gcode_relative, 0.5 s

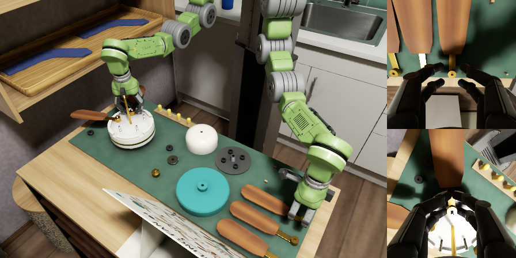R 519 -69 100, -9 -8 -99, -81 59 3, 0, tips 19 -6 146, 18 9 147, -18 18 146, -18 -17 146. L 337 593 55, 0 0 -100, -95 -31 0, 29, tips 19 23 146, 18 -22 146, -18 -22 147, -18 22 146. Base. Camera 812 760 786, -41 -59 -69, -81 59 -3

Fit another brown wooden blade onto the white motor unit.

T1 G91 G1 X0.1 Y0.1 Z-0.8 A0.0 B0.0 C0.0 S28.2
T1 M100 (thumb) 0.0 -13.9 -0.1
T1 M100 (index) 0.0 12.0 -0.4
T1 M100 (middle) 0.0 9.5 0.3
T1 M100 (ring) 0.0 -9.2 0.4
T2 G91 G1 X0.0 Y0.0 Z0.0 A0.0 B0.0 C0.0 S28.7
